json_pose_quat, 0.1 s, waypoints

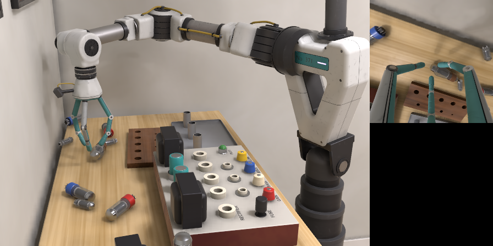R 568 -383 65, 0 0 -100, -53 -85 0, 41, tips 0 -27 199, 23 14 199, -23 14 199. Base. Camera 920 809 570, -46 -82 -34, -87 49 -1
{"arm": {"position": [0.568, -0.383, 0.065], "rotation": [0.001, -0.961, 0.275, -0.001], "gripper": 0.041, "thumb": [0.000, -0.027, 0.199], "index": [0.023, 0.014, 0.199], "middle": [-0.023, 0.014, 0.199]}, "base": [0.000, 0.000, 0.000]}

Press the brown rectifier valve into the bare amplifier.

{"arm": {"position": [0.564, -0.379, 0.035], "rotation": [0.002, -0.961, 0.278, 0.001], "thumb": [0.000, -0.027, 0.200], "index": [0.023, 0.014, 0.200], "middle": [-0.023, 0.014, 0.200]}, "base": [0.000, -0.001, 0.000]}
